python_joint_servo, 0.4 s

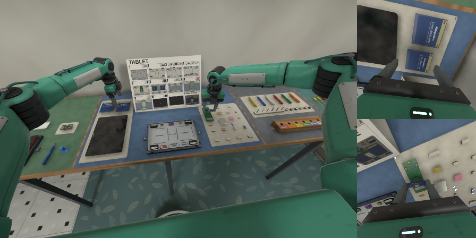R joints 100 39 -118 86 -81 69 54, 659 -266 48, 1 0 -100, -19 -98 0, 49. L joints 88 22 -99 44 96 -82 -68, 796 258 65, -1 0 -100, 100 -1 -1, 98. Torso joints 591. Base. Camera 132 -12 573, 67 -10 -74, -14 -99 0
right.servo_j([1.738, 0.682, -2.057, 1.499, -1.411, 1.199, 0.944])
right.gripper.move(0.049)
left.servo_j([1.535, 0.376, -1.733, 0.770, 1.676, -1.433, -1.191])
left.gripper.move(0.098)
torso.move(0.591)
base.move(0.000, 0.000, 0.000)

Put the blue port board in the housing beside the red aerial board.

right.servo_j([1.772, 0.638, -2.064, 1.717, -1.457, 1.173, 1.137])
right.gripper.move(0.048)
left.servo_j([1.535, 0.376, -1.734, 0.770, 1.676, -1.432, -1.191])
